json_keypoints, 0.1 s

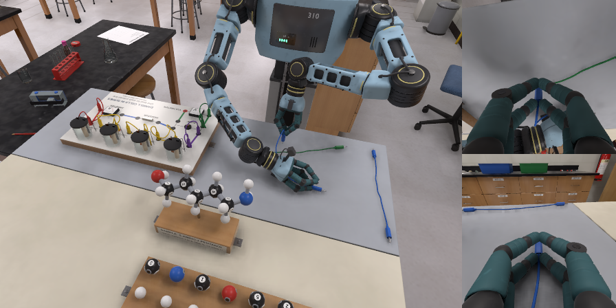R 490 148 877, 6 95 -31, 100 -6 0, 0, tips 19 -5 131, 19 6 131, -19 8 131, -19 -9 131. L 308 29 921, 28 -3 -96, 11 99 0, 0, tips 19 5 131, 19 -6 131, -19 -10 131, -19 7 131. Base. Camera 1132 70 1585, -68 -20 -70, -30 95 2
{"right": {"points": [482.1, 34.5, 914.1, 479.6, 149.1, 877.2, 499.5, 147.8, 877.3], "thumb": [18.6, -4.7, 130.6], "index": [18.6, 5.8, 130.8], "middle": [-18.6, 7.7, 131.4], "ring": [-18.6, -8.9, 131.0]}, "left": {"points": [274.9, 32.7, 1036.2, 309.3, 38.9, 920.9, 307.2, 19.0, 921.0], "thumb": [18.6, 4.8, 130.7], "index": [18.6, -5.8, 131.0], "middle": [-18.6, -9.5, 131.2], "ring": [-18.6, 7.3, 130.7]}, "base": [0.0, 0.0, 0.000]}

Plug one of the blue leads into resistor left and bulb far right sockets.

{"right": {"points": [481.4, 29.1, 935.2, 478.8, 143.8, 898.4, 498.9, 142.5, 898.4], "thumb": [18.6, 7.0, 124.9], "index": [18.6, -12.6, 121.0], "middle": [-18.6, -13.1, 120.6], "ring": [-18.6, 11.0, 121.2]}, "left": {"points": [275.7, 35.2, 1036.7, 310.1, 41.4, 921.5, 308.0, 21.5, 921.5], "thumb": [18.6, -6.5, 125.3], "index": [18.6, 13.6, 120.6], "middle": [-18.6, 10.0, 121.2], "ring": [-18.6, -11.4, 120.6]}, "base": [0.1, 0.0, 0.000]}
